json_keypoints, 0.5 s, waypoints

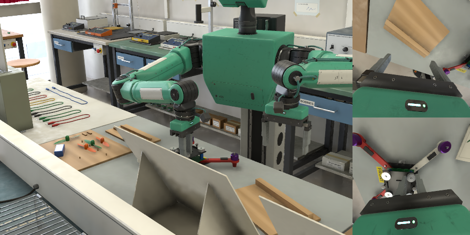R 575 43 78, 0 0 -100, 100 0 0, 23. L 564 384 171, 0 0 -100, -3 -100 0, 110. Base. Camera 1688 825 680, -76 -56 -33, -58 81 -4
{"right": {"points": [574.6, 43.4, 197.6, 553.0, 43.0, 77.6, 596.5, 43.2, 77.7]}, "left": {"points": [564.2, 383.2, 290.7, 562.0, 318.6, 170.5, 566.5, 448.5, 170.9]}, "base": [0.0, 0.0, 0.000]}

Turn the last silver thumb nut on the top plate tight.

{"right": {"points": [574.1, 43.8, 200.1, 545.4, 39.9, 80.1, 603.4, 47.3, 80.2]}, "left": {"points": [564.4, 383.1, 290.6, 562.2, 318.6, 170.4, 566.6, 448.5, 170.9]}}
